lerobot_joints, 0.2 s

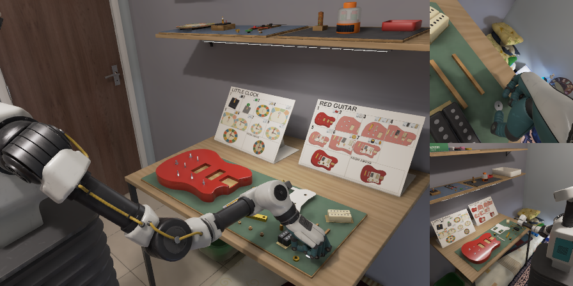R joints 26 30 61 -8 -74 70, 481 -581 798, 0 0 -100, 20 -98 0, 15, tips 17 26 106, 17 68 108, 6 43 74, -10 40 66, -21 39 60. Torso joints 348. Base. Camera -243 -825 1504, 72 55 -41, 58 -81 -8
{"j1.pos": 26.2, "j2.pos": 29.5, "j3.pos": 61.3, "j4.pos": -7.8, "j5.pos": -73.9, "j6.pos": 70.3, "grip.pos": 16, "thumb_x.pos": 16.8, "thumb_y.pos": 25.6, "thumb_z.pos": 106.2, "index_x.pos": 17.2, "index_y.pos": 68.4, "index_z.pos": 107.7, "middle_x.pos": 6.1, "middle_y.pos": 43.3, "middle_z.pos": 74.2, "ring_x.pos": -10.1, "ring_y.pos": 40.1, "ring_z.pos": 66.4, "little_x.pos": -21.0, "little_y.pos": 38.6, "little_z.pos": 59.5, "t1.pos": 348.3, "forward.pos": 0.0, "left.pos": 0.0, "turn_left.pos": 0.0}

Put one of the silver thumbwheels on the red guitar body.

{"j1.pos": 26.5, "j2.pos": 29.3, "j3.pos": 59.9, "j4.pos": -8.2, "j5.pos": -72.8, "j6.pos": 70.5, "grip.pos": 16, "thumb_x.pos": 16.7, "thumb_y.pos": 25.5, "thumb_z.pos": 106.2, "index_x.pos": 17.2, "index_y.pos": 68.0, "index_z.pos": 107.7, "middle_x.pos": 6.0, "middle_y.pos": 43.4, "middle_z.pos": 73.7, "ring_x.pos": -10.2, "ring_y.pos": 40.9, "ring_z.pos": 66.0, "little_x.pos": -21.4, "little_y.pos": 38.6, "little_z.pos": 59.3, "t1.pos": 348.3, "forward.pos": -0.2, "left.pos": 0.1, "turn_left.pos": 0.0}
